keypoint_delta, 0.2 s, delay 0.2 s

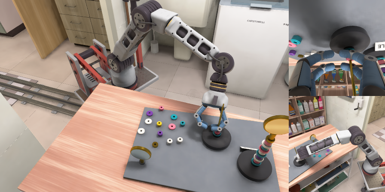R 194 692 485, -23 77 -59, 93 0 -36, 10, tips 18 -13 131, 18 13 131, -18 16 131, -18 -13 131. Base. Camera 1607, -5 71 70, 100 7 0

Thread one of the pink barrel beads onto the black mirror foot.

R508494495474500509529500489t500485501i500515500m500506495r500486500 B500500500
